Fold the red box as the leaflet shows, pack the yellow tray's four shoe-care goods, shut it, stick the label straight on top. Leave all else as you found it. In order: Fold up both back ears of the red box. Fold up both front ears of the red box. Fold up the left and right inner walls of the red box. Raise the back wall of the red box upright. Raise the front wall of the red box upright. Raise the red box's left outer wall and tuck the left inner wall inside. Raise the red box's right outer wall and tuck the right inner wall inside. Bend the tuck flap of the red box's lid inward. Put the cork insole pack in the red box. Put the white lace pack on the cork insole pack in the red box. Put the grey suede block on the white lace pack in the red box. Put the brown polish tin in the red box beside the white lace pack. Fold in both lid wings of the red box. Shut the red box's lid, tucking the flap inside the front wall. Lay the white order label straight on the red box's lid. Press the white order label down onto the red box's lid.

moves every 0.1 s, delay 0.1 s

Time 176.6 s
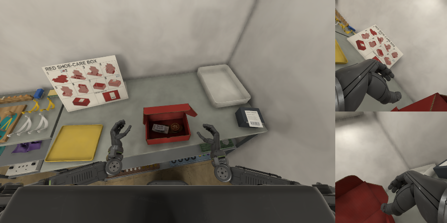C556 R545638316430512570567477571035t512515604i517563605m503563605r490564602l477566592e613599241 L450638321557498582582502443036t513485604i517436605m504436605r489436602l477434592e392602242 E500556

R499502527496505519500 L525501485e530526479
R494499526497504514500
R494498519498503508500
hold
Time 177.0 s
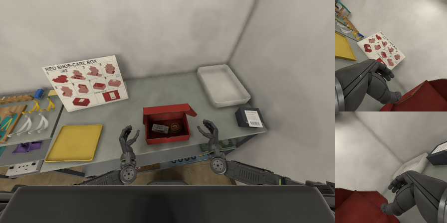C556 R546639324433499574574496567035t512515604i517563605m503563605r490564602l477566592e609603244 L459639316547499588588502453036t513485604i517436605m504436605r489436602l477434592e402612234 E500556

hold
hold
hold
hold
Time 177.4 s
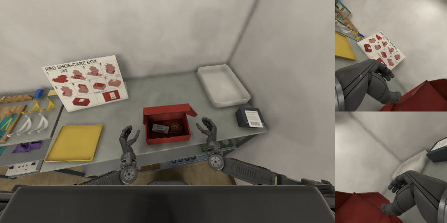C556 R545639326434498575575499566035t512515604i517563605m503563605r490564602l477566592e609604244 L460639316547499588588502453036t513485604i517436605m504436605r489436602l477434592e402612234 E500556

hold
R499500498
hold
R499499498
R499499499
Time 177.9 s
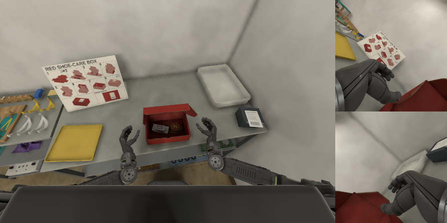C556 R545639326434498575575499566035t512515604i517563605m503563605r490564602l477566592e609604244 L459639316547499588588502453036t513485604i517436605m504436605r489436602l477434592e402612234 E500556

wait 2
R502499505500498500500t500505500i500495500m500495500r500495500l500495500 L508501499500498499500t500495500i500505500m500505500r500505500l500504500e512508494
R504498510500496500500 L516502499499495499500e523515488
R502497514501495500500t500505500i500495500m500495500 L523502500498494499500i500505500m500505500l500505500e534520483
R498496515501495500500t500504500i500495500m500495500r500495500l500495500 L524501502498493500500t500496500i500505500m500505500r500505500l500505500e537520483
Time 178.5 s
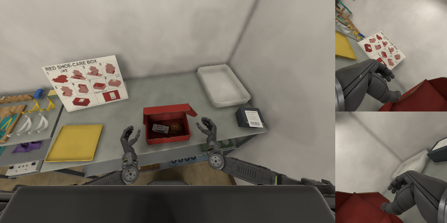C556 R545639327432498574574499568029t512518604i517560605m503560605r490561602l477562592e609604245 L462639316545499589589501455029t513482604i517440605m504440605r489440602l477437592e405614232 E500556

R493495514t500504500i500495500m500495500l500495500 L522499506498494500500t500496500i500505500m500505500l500505500e537518485
R489494513t500504500i500495500m500495500r500496500l500495500 L518497511498495500500t500496500i500505500m500505500r500505500l500505500e534515489
R486494512t500504500i500495500m500495500r500496500l500495500 L512495516t500496500i500505500m500505500r500505500l500505500e525511497
R485494512t500504500i500495500m500495500r500496500l500495500 L507493519t500496500i500505500m500505500r500505500l500505500
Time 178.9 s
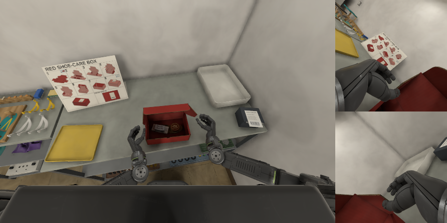C556 R544638332429498571571498571019t513523604i517554605m503554605r490556602l477557592e608604248 L468639318539501592592500461019t513477605i517446605m504446605r489445602l477443592e416620227 E500556

R485495511t500504500i500495500m500495500r500496500l500495500 L503493521t500496500i500505500m500505500r500505500l500505500
R486495510t500504500i500495500m500495500r500495500l500495500 L501492521t500495500i500506500m500505500r500505500l500505500
R490496507t500504500i500495500m500495500r500496500l500495500 L501494515t500495500i500506500m500505500r500505500l500505500
Rt500505500i500494500m500495500r500495500l500495500 Lt500495500i500506500m500499500r500505500l500505500
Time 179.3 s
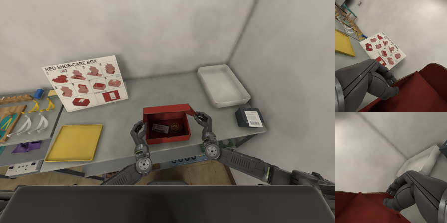C556 R539636336429498571571498571009t513527604i517548606m503549605r490551602l477551592e605606250 L470637324538501593593500462009t513473605i517451606m504451605r489451602l477449592e421622229 E500556

Rt500505500i500495500m500500499r500495500l500494500 Lt500495500i500501500r500505500l500505500
Rt500505500m500502500r500495500l500496500 Lt500495500r500504500l500505500
Rt500504499i500497499m500498499r500493500l500494500 Lt500496498i500505498m500502499r500501500l500506500
Rt501512495i500494497m500495499r500498499l501498499 Lt501489496i499510497m500505499r501503499
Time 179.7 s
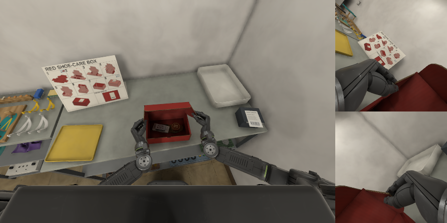C556 R538635337429498571571498571002t513530605i517543606m503547605r490546602l477545592e604607251 L471636326538501592593499462004t513469605i518454606m504450605r489455603l477455592e422622231 E500556

Rt502519492i499491496m501493498r500497499l501498499 Lt502483492i499513495m500507498r501504498
R499500498t503521491i499492496m501495498r500496498l501498499e501499503 L500499499t502482492i499513495
R495500495498503500500i499491497m501495498r500497499l501499500 L502499499500499500500t502481492m500504498
R490501491497506500500m500495498 L505500499
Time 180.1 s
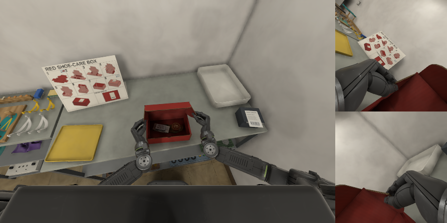C556 R538635337429498571571498571000t512531604i517542605m504544605r489545603l477544592e605606251 L471636326538501593593500462000t513468604i517456606m504455604r490456602l477459592e422622231 E500556

R485502489496509500500r501496498l501499499 L507500500
R482502488497510500500 L508499500500499499500m500503499
R480502490498510500500 L508499500
R479501492498510500500 L508499500499498500500
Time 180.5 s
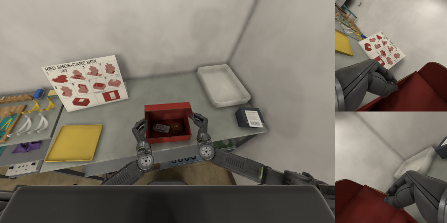C556 R535636335436500577577500564000t513531604i517542605m503544605r489544602l478542591e601610250 L472636327537502593593500463000t513468604i518456606m504455604r490456602l477459592e424623231 E500556

R478500494499509500500 L509499501
R478501495498509500500m500493497r501498499e472518494 L509499501499499500500
R484505493e477515488 L507503497e510502496
R490510489 L505508492e510501488
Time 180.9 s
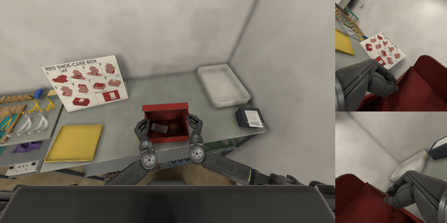C556 R529636333445501584584500555000t513531604i517543606m503545606r489544602l477542591e593616249 L474636327534502594594499466003t513470605i518455606m503454605r490458601l477459592e427624231 E500556

R496515486498500500500 L504514488499501500500
R498517486t502519492m501491495r500499499 L504516486
R499518487 L503518487498501500500
R499519488498498500500 L503517489
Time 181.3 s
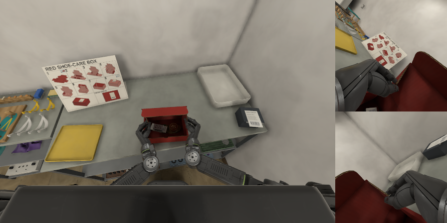C556 R527640330449503586586501551001t512531604i517544606m502546606r490544602l477542591e589618245 L476640324534503594594499466003t513469605i518453607m503454605r490459601l477459592e430625228 E500556

R499518490 L501517491498501500500t502490496i499510496r500499500l500501500
R501517491497499500500 L500515492t501497499i499507498m500501500r500499501
R505514494t504520492r500501500 L496512493t501499500i499506498m500500501r500498501
R509510496 L493508495m500500501
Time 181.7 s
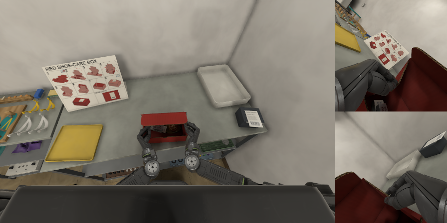C556 R527644327448503585585501552001t512531604i517543606m502545606r490544601l477542591e588619243 L476645321535504594594498466000t512461602i518457606m503456604r490458601l477459592e431625226 E500556

R509506498499499500500m502492496r500499500 L493504497500500500500t501497499m500501500
Lt502496499i499506498
hold
R503502499
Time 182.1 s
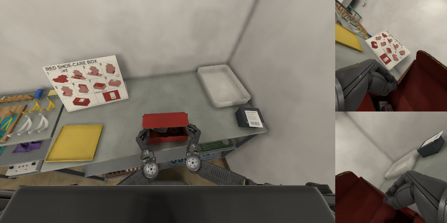C556 R529647327448504585585502552000t515530605i517542605m503543605r490543601l477542591e589619243 L475648320535505594594498465000t512464603i518457606m503456605r490457602l480462591e430624226 E500556

Rt500521492i500492497m500494497r500499500
Lt502494498i499506497
L499498500t501499500i500502500m500497501r499496501l495496501
L497495499t501518503i501482503m500482503r499484504l490480503
L486492495500502500500t501539502i502461501m499464503r499464503l492463500
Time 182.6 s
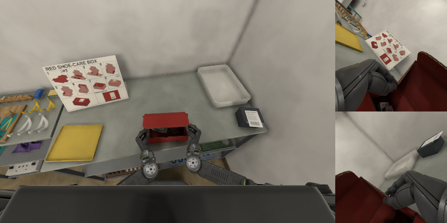C556 R529647326448505585586502552001t514529605i518542605m503543605r490542601l477542591e590619242 L474648320535505594594498465000t511464604i517457605m503456605r490456602l481461591e429624225 E500556

L470489490499507500500t501544499i500460499m500463500r500463500l498460496
L458490488497513500500t501534496i500472497r501473498l503469492
Rt499520492i498491496r500499500 L456492491495519499500t501516496i499485496m501484497r501487497
L462495498493522499500r500492498l502493496
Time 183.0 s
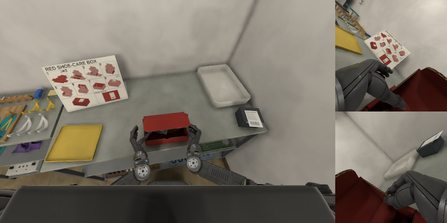C556 R529647326448505585585502552000t514530605i518542606m503544605r490542601l477542591e589618242 L467645317540506591591497460074t512505605i518418606m503418607r489418605l475419590e419620222 E500556

L471497505492524498500m500495499r500495498
L478499513490523498500e449463522
Rm501492496 L485500519488522497500
L490501525486521496500
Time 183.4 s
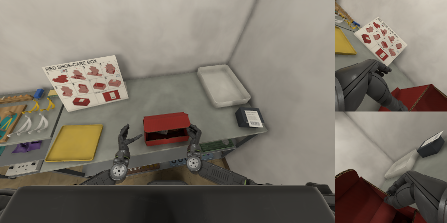C556 R530647326448505585585502552000t513531604i517543606m502544605r490542602l477542591e590618242 L457644318562512577578491438081t513511603i518414605m503410605r490410602l477414587e399608225 E500556

L495502530485520496500
L498502533484520496500
L501502536483519496500
L503502537483519495500
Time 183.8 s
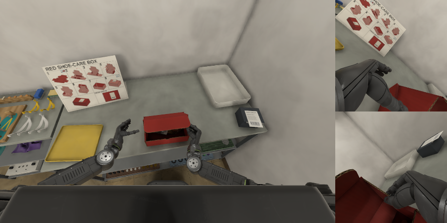C556 R530648326448505585585502552000t513531604i517543606m502544605r490542602l477542591e590618242 L455645326579520558561476424081t513511603i518414605m503410605r490410602l477414587e390600235 E500556

L504502538483519495500
L505502538483519495500
L505502538483519495500
L508502539483518496500
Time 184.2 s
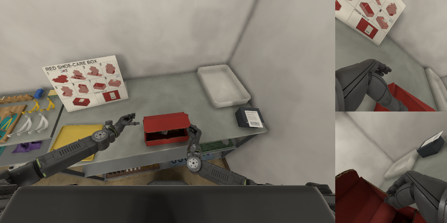C556 R530648326448505585585502552000t513531604i517543606m502544605r490542602l477542591e590618242 L458646338591523535542458419081t513511603i518414605m503410605r490410602l477413586e387593252 E500556

L514503539483518496500e515470570
L527502534485515497500e523480563
L545501524489511499500e529489553
L548500513e526494540
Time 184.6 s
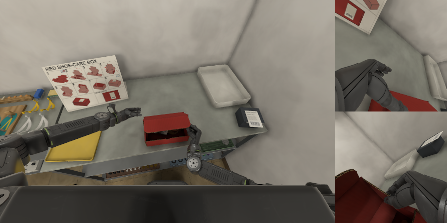C556 R530648326448505585585502552000t513531604i517543606m502544605r490542602l477542591e590618242 L462647349597521512522441422081t513511603i518414605m503410605r490410602l477413586e390584274 E500556

L536499505
hold
hold
Rt499519492i500491496m502491495r500498499
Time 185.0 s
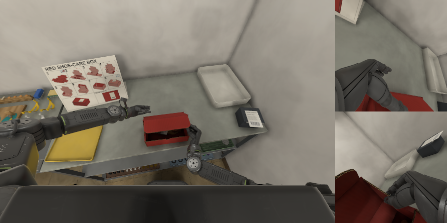C556 R530648326448505585585502552000t513531604i517543606m502544605r490542602l477542591e590618242 L474647352597522506519437425081t513511603i518414605m503410605r490410602l477413586e397583283 E500556

hold
hold
hold
hold
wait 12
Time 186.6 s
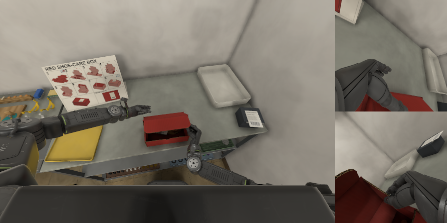C556 R530648326448505585585502552000t513531604i518543606m503544605r490542601l477542591e590618242 L475647352597522506519437425081t513511603i518412605m503410605r490410602l477413586e397583284 E500556

hold
hold
hold
Ri500492497r501498499
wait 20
Rt500519493m501491495
hold
hold
hold
hold
hold
hold
hold
hold
hold
hold
hold
hold
hold
hold
hold
hold
hold
hold
Rt501519492
hold
hold
hold
hold
hold
hold
hold
hold
hold
hold
hold
hold
Rr500497498
hold
hold
hold
hold
Rr500502501
hold
hold
L500499495502499500500
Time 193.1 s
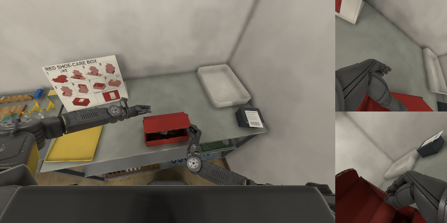C556 R530648326448505585585502552000t514531604i519543606m504544605r490541601l477542591e590618242 L475647352597522506519437425081t513511603i518412605m503410605r490410602l477413586e397583284 E500556

L499500489504497500500
L498500483507495501500
L498500480509493501500
L498499483508494501500
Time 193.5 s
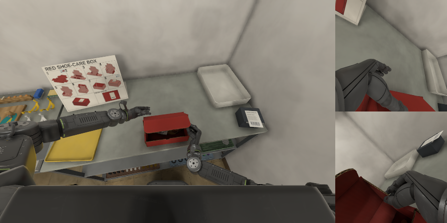C556 R530648326448505585585502552000t514531604i519543606m504544605r490541601l477542591e590618242 L474647349597522510522441422081t513511603i518412605m503410605r490410602l477413586e395583281 E500556

L499499489
L500499495
hold
hold
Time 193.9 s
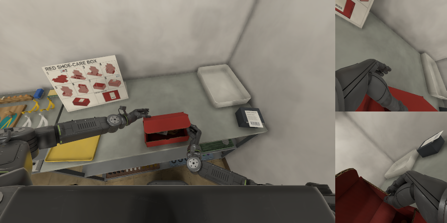C556 R530648326448505585585502552000t514532604i519543606m504544605r490541601l477542591e590618242 L474648346596522516526445420081t513511603i518412605m503410605r490410602l477413586e393585277 E500556

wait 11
Ri498490496m500491494r500499500
hold
hold
hold
hold
hold
hold
Rt501519492i499491497
hold
hold
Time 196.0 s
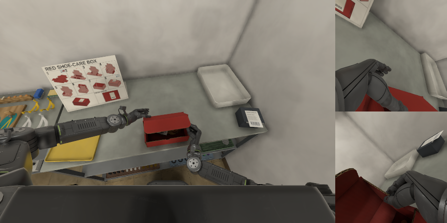C556 R530648326448505585585502552000t514532604i518543606m505544604r490540601l477542591e590618242 L474647346596522516526445420081t513511603i518412605m503410605r490410602l477413586e393585277 E500556

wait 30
Rm499491496
hold
hold
hold
Rt501519492i500492497
R500499499t501509497i500496499m499496498
R500498499t500499500i500501500m500501500
R500497499r500501500l500501500
R500496499t500499500i500502501m501502500r500502500l500502500
Rt500499500i500503501m501503500r500503500l500503500
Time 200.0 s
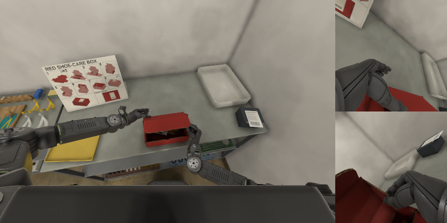C556 R530647326448505585585502552002t514529605i517543606m505544605r490540601l477543591e590618242 L474647346596522516526445420081t513511603i518412605m503410605r490410602l477413586e393585277 E500556

R501496496500499500500t500497500i500505501m501504500r500504500l500504500
R506494481500493500500t499492500i499514499m500510501r500513501l499512500 L500499498
R513490467499486500500t499487500i499516499m499513501r500516501l499515501 L500500497t498500500
R522488464497479499500t499484499i500517499m499515500r500519501l499519501 L500500496500499500500
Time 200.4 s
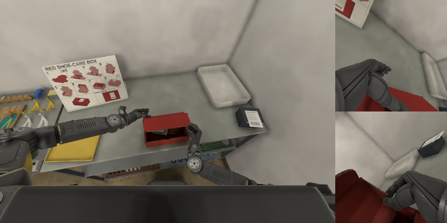C556 R530646325447505585585502553007t514527605i517546607m506548604r490544601l478546591e592617241 L474647346596522516526445420081t514511603i518412605m503410605r490410602l477413586e393585277 E500556

R528486471496477497500t500482499i500518499m499518500r500519501l498520501 L501499495t497500500
R527485479497477492500t500481499i501518499m499519500r500520501l500519498 L501499495500499500500
R521483483499480488500t500485500i500516499m498517500r500517500l501515497 L501499496500499500500
R510482484502483483500t500492500r500511500 L500500497t497500500
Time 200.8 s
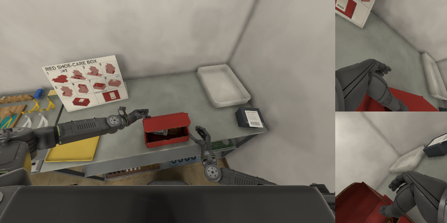C556 R537642314428510569569503572051t513506604i517570606m505570605r490570603l475573592e609604238 L473647345596522517526445421081t514510603i518412605m503410605r490410602l477413586e393585277 E500556

R501482482505486480500i500505500 Lt497500499
R494483481507489478500r500502500e514479503
R490484481508491478500
R488484482509492478500 Lt495499499
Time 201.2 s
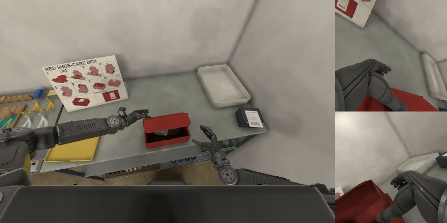C556 R539638309421522557556490582069t513498604i517581605m503580605r490580603l477579590e617594238 L473647345596522517527445421081t514510603i518412605m503410605r490410602l477413586e392585277 E500556

R485485482510493478500 Lt496499500
R484485482510493477500 Lt496498500
R482485482510493477500 Lt495497500
R481486484510493478500 Lt496497501
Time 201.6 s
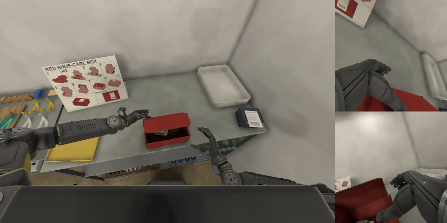C556 R534633302425539553542466584070t513498604i517581605m503580605r490581602l477580590e619591238 L473648345596522517527445421081t514510603i518412605m503410605r490410602l477413586e392585277 E500556

R479486485510493478500 Lt495497500
R477487487511494478500 Lt497498500
R475488488510494477500 Lt495498499
R473489490510494477500 Lt498499500
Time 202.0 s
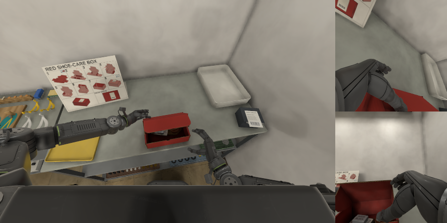C556 R528629298432551553524448582070t513498604i517581605m503580605r490581602l477580590e619592237 L473648345596522517527445421081t513507603i518412605m503410605r490410602l477413586e392585277 E500556

R472490491510493477500 Lt497499500
R469490493510493478500
R467492495510493478500 Lt499500500
R465492497510493478500 Lt497500499
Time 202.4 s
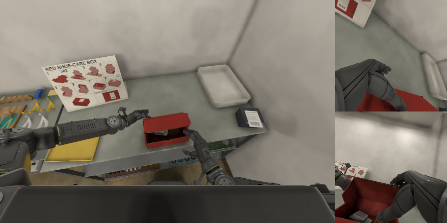C556 R519626295444562555504436577070t513498604i517581605m503580605r490581602l477580590e615597238 L473648345596522517527445421081t513506604i518412605m503410605r490410602l477413586e393585277 E500556

R463493499510493477500
R460493501510493477500 Lt499500500
R456495505510494478500 Lt497500500
R450498516508495482500e452533531 Lt498500500
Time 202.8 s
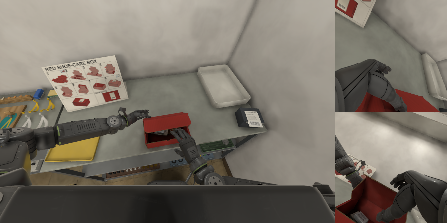C556 R509624295454568558484430570070t513498604i517581605m503580605r490581602l477580590e606607241 L473648345596522517527445421081t513506603i518412605m503410605r490410602l477413586e393585277 E500556

R449503526506496488500 Lt497500499
R461509527 Lt498500499
R478513521501499497500 Lt501501500
R492512511 Lt498500500
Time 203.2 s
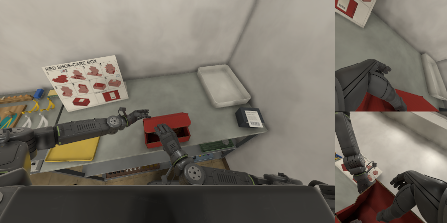C556 R492625302465570562466429562070t513498604i517581605m503580605r490581602l477580590e591616251 L474648345596522517527445421081t513506603i518412605m503410605r490410602l477413586e393585277 E500556

Lt499500500
Lt496500500
hold
Lt498500500
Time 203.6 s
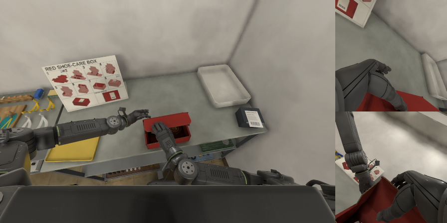C556 R490628305466571562465429562070t513498604i517581605m503580605r490581602l477580590e589617252 L474648345596522517527445421081t514506603i518412605m503410605r490410602l477413586e393585277 E500556

Lt500500499
Lt497500499
Lt498500499
R502500499 Lt497500500
L501500499t498500500
hold
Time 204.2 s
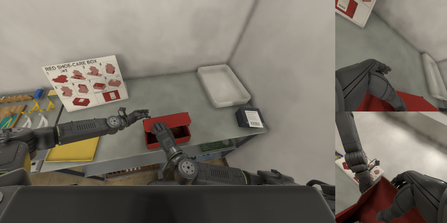C556 R490628305466571561465430562070t513498604i517581605m503580605r490581602l477580590e589617252 L474648345596522517527445421081t513506603i518412605m503410605r490410602l477413586e393585277 E500556

R501499499 Lt499500500
Lt497500500
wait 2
R502504501500497500500 L501499497499499500500t499500500
R503509503500495500500 L500498494497497499500t497500499
R504514499 L500498492496496499500
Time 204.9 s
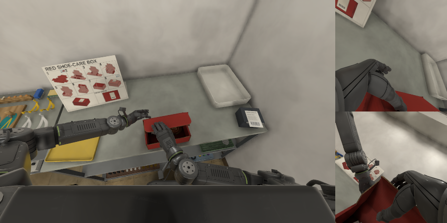C556 R490628305465571561465430562070t513498604i517581605m503580605r490581602l477580590e589617253 L474648345596522517527445421081t513506604i518412605m503410605r490410602l477413586e393585277 E500556

R504517493i500499500 L500499491496496499500t499502499
R504519488 L500499492500498500500t498502499
R503519487 L500500492504499501500
R502519489 L501500493508500502500t502503501
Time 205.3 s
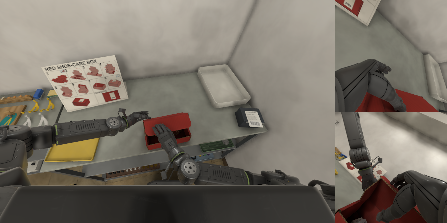C556 R491633304463571560463429560070t513498604i517581605m503582605r490581602l477580590e591616251 L473648342595522520529441425081t512506603i518412605m503410605r490410602l477413586e392583277 E500556

R502518491 L501500495508500502500t501503501
R501513495500500500500 Lt501504500
R501507497m500497501
Rm500496501
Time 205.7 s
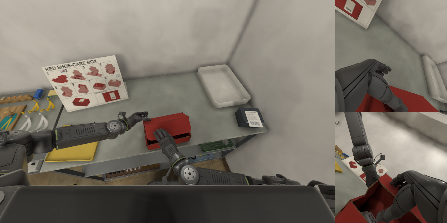C556 R492639301463571560463429560071t513498604i517580605m503583605r490581602l477580590e592617249 L473648341595522522531448420081t512509604i518412605m503410605r490410602l477413586e391585275 E500556

Rm501495501 L500500499501500500500
hold
Rm501494500
hold
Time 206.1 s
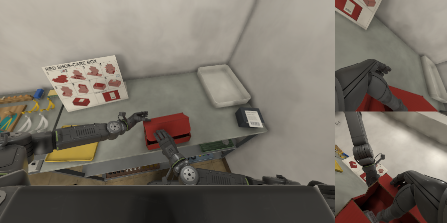C556 R492639301463571560463429560070t513498604i517580605m503583605r490581602l477580590e592617248 L473648341595522522531449420081t512511603i518412605m503410605r490410602l477413586e391586274 E500556

Rm500494500
R501502500500499500500 L501499498500499500500
R502506499 L501500495501498500500
R502510499500498500500 L501500493503498501500
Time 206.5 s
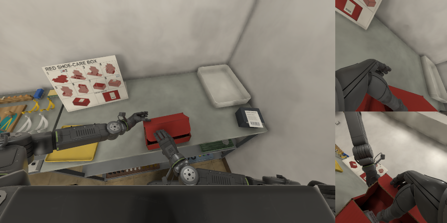C556 R492639301463571560463429560069t513498604i517580605m504580605r490581602l477580590e592617248 L473648341595522522531449420081t512511603i518412605m503410605r490410602l477413586e391586274 E500556

R502514499 L501502493504499501500
R501516500 L502502495505500501500
R501518502 L502503496505500501500l499499500
R500518503 L502503496505500501500l498499500
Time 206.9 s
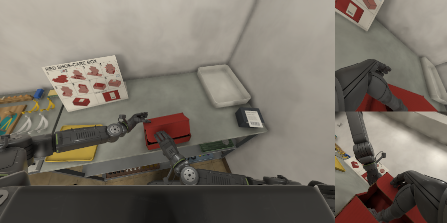C556 R492643301461570560462429559069t513498604i517580605m504579605r490581602l477580590e592616248 L473648339594522525533452418081t513511603i518412605m503410605r490410602l478412586e391587273 E500556

R499519504m499500500 L502503495506500501500
R499521504m500503500 L502504496508500502500
R500523501m500504500 L502507495510500502500
R501525498r499498501 L502508494511500502500t498500500
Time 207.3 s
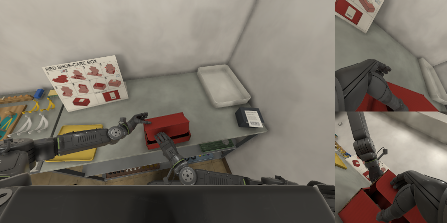C556 R492649302461570560462428559068t513498604i517580605m503578605r490582602l477580590e590617248 L473649339594522526533459415081t514510603i518412605m503410605r490410602l477411585e392590271 E500556

R501525496 L503509493511500502500l498502501
R501525495 L503508493511500502500t496500500
R501524496 L503509494510500502500t496500500
R501519497 L503507494508500501500l497502502
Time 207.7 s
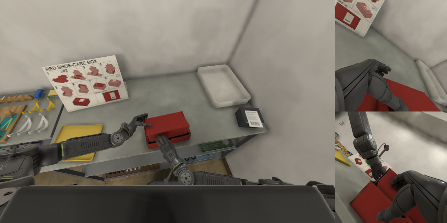C556 R492657301462570560462429559069t513498604i517580605m503580605r490579602l477580590e589618247 L474652338593521529534471411081t515510603i518412605m503410605r490410602l478411585e394594268 E500556

Rr499503500 Lt496500500l496502502
L503502497502500500500t496500500
Rr499504499 L503501498
Rr499505499 Lt495501500l497503502
